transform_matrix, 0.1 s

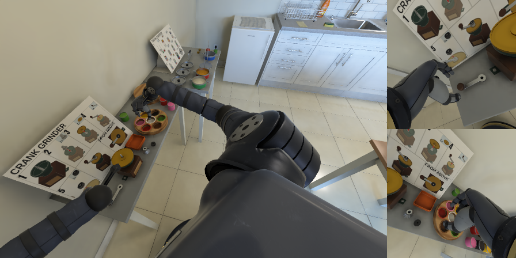R 605 -323 190, 0 0 -100, 95 30 0, 27, tips 15 17 124, 15 76 126, 7 43 74, -10 40 66, -21 40 59. L 483 45 79, 0 0 -100, -92 -39 0, 54, tips 15 -12 125, 24 -82 125, 6 -82 125, -10 -40 63, -21 -40 56. Base. Camera 95 -61 730, 37 -50 -78, -80 -59 0
right matrix: -0.302 0.953 -0.001 0.605 0.953 0.302 -0.002 -0.323 -0.001 -0.001 -1.000 0.190; gripper: 0.027; thumb: 0.015 0.017 0.124; index: 0.015 0.076 0.126; middle: 0.007 0.043 0.074; ring: -0.010 0.040 0.066; little: -0.021 0.040 0.059
left matrix: 0.385 -0.923 0.001 0.483 -0.923 -0.385 0.000 0.045 0.001 0.000 -1.000 0.079; gripper: 0.054; thumb: 0.015 -0.012 0.125; index: 0.024 -0.082 0.125; middle: 0.006 -0.082 0.125; ring: -0.010 -0.040 0.063; little: -0.021 -0.040 0.056
base: 0.000 0.000 0.000

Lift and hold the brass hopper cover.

right matrix: -0.304 0.953 0.000 0.605 0.953 0.304 -0.002 -0.323 -0.002 -0.001 -1.000 0.191; thumb: 0.015 0.018 0.124
left matrix: 0.385 -0.923 -0.002 0.483 -0.923 -0.385 0.000 0.044 -0.001 0.002 -1.000 0.081; gripper: 0.055; ring: -0.010 -0.041 0.065; little: -0.021 -0.040 0.058
